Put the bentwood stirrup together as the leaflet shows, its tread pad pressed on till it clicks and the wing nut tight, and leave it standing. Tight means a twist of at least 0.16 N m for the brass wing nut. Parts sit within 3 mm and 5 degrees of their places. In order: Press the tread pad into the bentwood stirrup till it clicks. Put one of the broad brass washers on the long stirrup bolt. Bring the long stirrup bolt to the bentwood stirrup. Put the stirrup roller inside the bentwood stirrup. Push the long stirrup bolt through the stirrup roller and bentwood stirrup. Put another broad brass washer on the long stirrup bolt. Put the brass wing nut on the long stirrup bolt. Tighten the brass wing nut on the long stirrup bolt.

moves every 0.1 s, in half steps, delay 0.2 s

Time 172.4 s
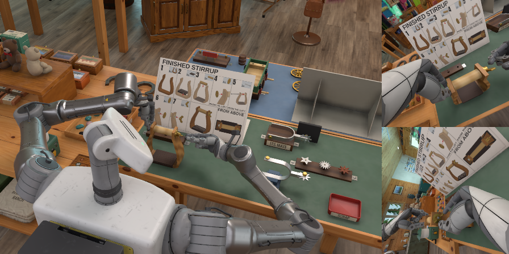C539 R509758553401495513510534593010t515532634i517569635m507548580r489544572e589766443 L471756565511596476469480407000t517458634i517436634m507451567r489453560e373728536

R490498501502500502500 Lt500461479
R494498499 Lt500461479
Lt500461479
Lt500461479
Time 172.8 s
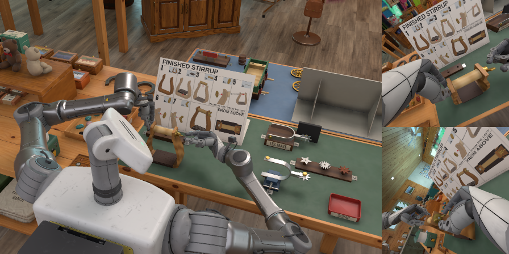C539 R508758553401496513512522597010t515532634i517569635m507548580r489544572e586770443 L471756565511596476469480407000t517458634i517436634m507451567r489453560e373728536

Lt500461479
Lt500461479
R500498498502500500500 Lt500461479
R500498496508500499500 Lt500461479
R500498496512500495500 Lt500461479
R490498501 Lt500461479
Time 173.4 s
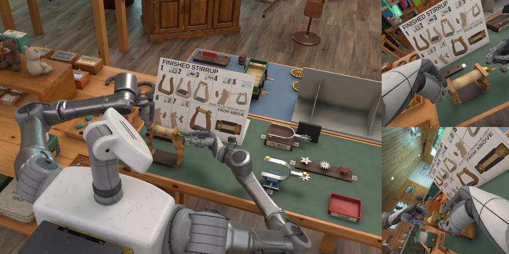C539 R508758553401496513511521597010t515532634i517569635m507548580r489544572e585771442 L470756565511596476469480407000t517458634i517436634m507451567r489453560e373728536

R477498506504500498500 Lt500461479
R473498508 Lt500461479
R475498506496500502500 Lt500461479
R486498501475500508500 Lt500461479
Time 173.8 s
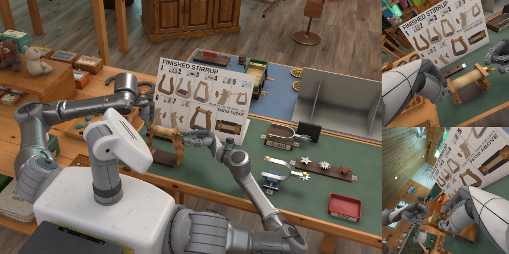C539 R505758554401497512512516598010t515532634i517569635m507548580r489544572e583773444 L470756565511596476469480407000t517458634i517436634m507451567r489453560e373728536

R494500498452500516500e548422524 Lt500461479
R500500496428502524500 Lt500461479
R500502496411500529500 Lt500461479
R501502494401500532500 Lt500461479
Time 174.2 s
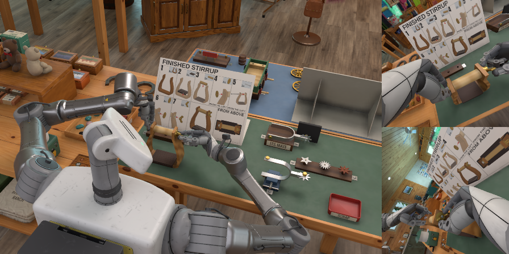C539 R502758555401492514509538592010t515532634i517569635m507548580r489544572e591759449 L471756565511596476469480407000t517458634i517436634m507451567r489453560e373728536

R499502494399500532500 Lt500461479
R499500494399500532500i499500501e508406545 Lt500461479
R499500494401500532500t500501500 Lt500461479
R499496492401506532500 Lt500461479
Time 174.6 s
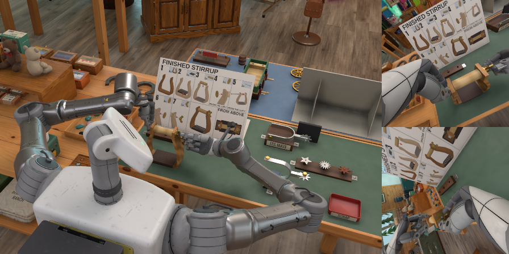C539 R502758555405481524494589546011t515531634i517569635m507548580r489544572e597737457 L471756565511596476469480407000t517458634i517436634m507451567r489453560e373728536

R497496490397514532500 Lt500462479
R497492490395518529500t500502500e491442531 Lt500461479
R495492492394520525500i499500499e487440533 Lt500461479
R497490494394518521500t500503499e478444542 Lt500461479
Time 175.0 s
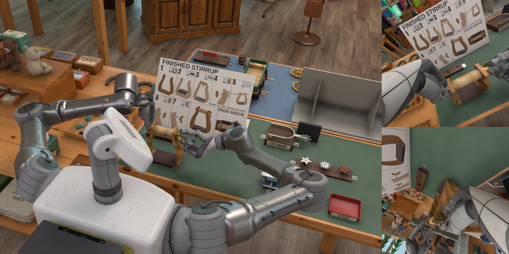C539 R503758554412483545470593478011t515531635i516569636m507547580r489544572e596725463 L471756565510596476469480407000t517458634i517436634m507451567r489453560e373728536

R496488496392514519500e470450548 Lt500462479
R498488500390512517500e462456551 Lt500462479
R498488502390508515500 Lt500462479
R498490504392504519500t500503500 Lt500461479
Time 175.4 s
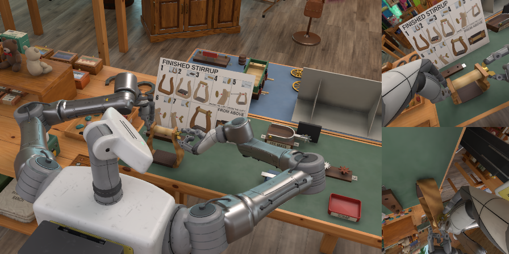C539 R502758554420511558453547426011t515531634i516569635m507548580r489544572e591714471 L471756565510596476469480407000t517458634i517436634m507451567r489453560e373728536

R500492504398500524500 Lt500462479
R500496504416500525500 Lt500462479
R500498502440500519500 Lt500461479
R506500497490500505500t500503499e489506507 Lt500461479
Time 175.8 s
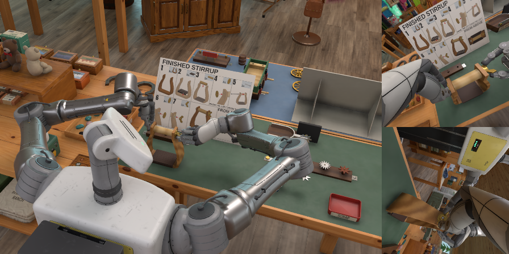C539 R503757554417538541449478417010t515532635i516570635m507548580r489544572e582715480 L471756565510596476469480407000t517458634i517436634m507451567r489453560e373728536

R511502489539500489500 Lt500461479
R515502483580502479500 Lt500461479
R518506481604500475500t500499500i500499500 Lt500461479
R519508486618496476500t500498500 Lt500461479
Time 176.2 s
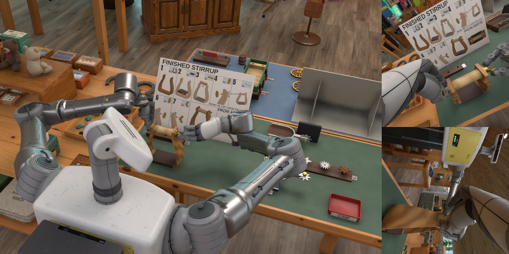C539 R504757554417537541449480416008t516534634i516569635m507548580r489544572e586713477 L470756566511596476469480407000t517458634i518436634m507451567r489453560e373728536

R519510488622492480500e549526440 Lt500461479
R517510493622486480500 Lt500461479
R512508497620482478500i500501500 Lt500461479
R508508501619480474500 Lt500461479
